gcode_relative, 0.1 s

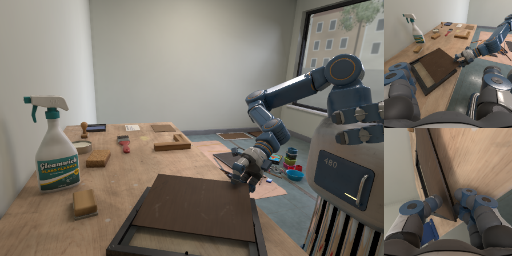R 507 -52 42, 76 34 -55, -51 -22 -83, 18, tips 0 -21 116, 15 19 117, -15 20 117. L 454 210 283, 39 -85 -34, -91 -42 0, 115, tips 0 72 116, 15 -71 117, -15 -71 117. Camera 841 474 357, -32 -91 -25, -95 32 4

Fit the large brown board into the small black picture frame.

T1 G91 G1 X5.5 Y-14.9 Z0.9 A-0.9 B1.8 C0.1 S17.8
